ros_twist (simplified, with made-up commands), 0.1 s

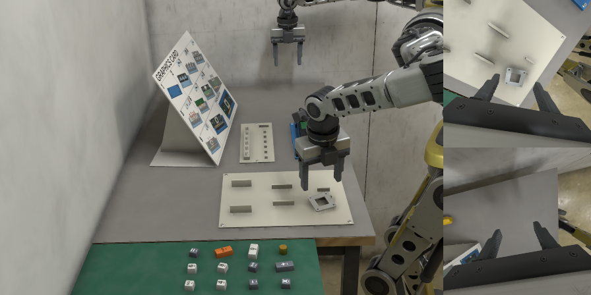R 560 -215 122, 0 0 -100, -88 -48 0, 67. L 204 380 70, 7 -16 -98, -69 -72 6, 71. Base. Camera -186 1391 722, 48 -75 -46, -86 -51 -7

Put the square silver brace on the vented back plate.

right_twist: {linear: {x: 0.000, y: 0.000, z: 0.000}, angular: {x: 0.00, y: 0.00, z: 0.00}}
right_gripper: {position: 0.067}
left_twist: {linear: {x: -0.011, y: 0.008, z: 0.002}, angular: {x: 0.00, y: -0.02, z: 0.03}}
left_gripper: {position: 0.071}
cmd_vel: {linear: {x: 0.000, y: 0.000}, angular: {z: 0.00}}
